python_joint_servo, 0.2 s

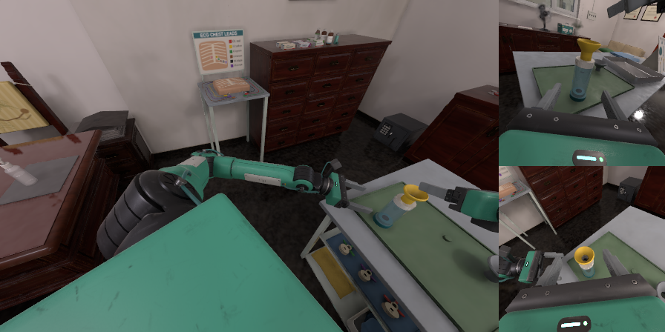R joints 89 43 -84 119 -125 53 48, 620 -49 257, 63 52 -57, 63 -77 0, 80. L joints 38 47 -57 114 -126 15 3, 598 66 109, 56 -81 -17, -82 -57 1, 80. Torso joints 566. Base. Camera 106 63 579, 44 55 -71, 78 -63 0
right.servo_j([1.556, 0.756, -1.461, 2.078, -2.190, 0.922, 0.838])
right.gripper.move(0.080)
left.servo_j([0.664, 0.817, -0.998, 1.992, -2.206, 0.258, 0.054])
left.gripper.move(0.080)
torso.move(0.566)
base.move(0.000, 0.000, 0.000)

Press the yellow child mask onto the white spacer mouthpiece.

finish()
